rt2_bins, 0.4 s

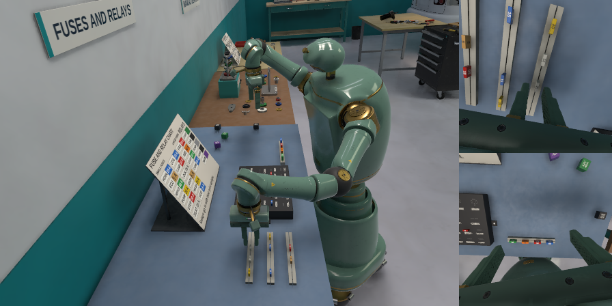R 421 -100 257, 0 0 -100, 0 -100 0, 110. L 588 506 43, 0 -1 -100, 96 -27 1, 22. Base. Camera 724 1247 765, -11 -87 -48, -98 17 -8

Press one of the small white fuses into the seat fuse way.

0 128 128 128 128 128 128 0 129 128 120 129 128 129 204 128 128 128
